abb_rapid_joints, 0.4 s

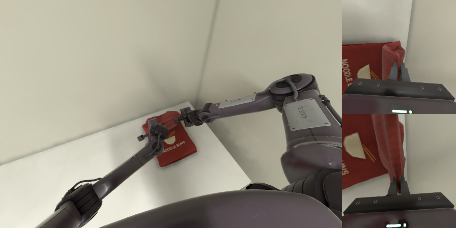R joints 86 43 -132 89 -6 -26 -154, 618 -224 996, 67 12 -73, 72 13 69, 8. L joints 31 4 -68 73 34 -67 -46, 585 -27 996, 68 12 -73, 72 12 69, 7. Torso joints 943. Base. Head -15 50. Camera 132 -22 1649, 62 -17 -77, -26 -97 0
T_ROB_R: MoveAbsJ [85.7,43.4,-132.3,89.4,-6.4,-26.1,-154.0], vmax, fine, tool0;
T_ROB_R: g_MoveTo 7.9;
T_ROB_L: MoveAbsJ [30.6,4.2,-68.2,73.2,34.1,-67.2,-45.7], vmax, fine, tool0;
T_ROB_L: g_MoveTo 6.8;
Set_torso [943.0];
Set_base [0.0,0.0,0.0];
Set_head [-15.1,50.0];

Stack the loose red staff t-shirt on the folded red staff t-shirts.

T_ROB_R: MoveAbsJ [83.2,44.3,-134.1,91.0,-3.8,-27.9,-155.1], vmax, fine, tool0;
T_ROB_R: g_MoveTo 4.0;
T_ROB_L: MoveAbsJ [28.0,4.3,-70.4,73.4,35.9,-67.2,-44.6], vmax, fine, tool0;
T_ROB_L: g_MoveTo 4.0;
Set_base [0.0,0.1,0.0];
Set_head [-15.0,50.0];
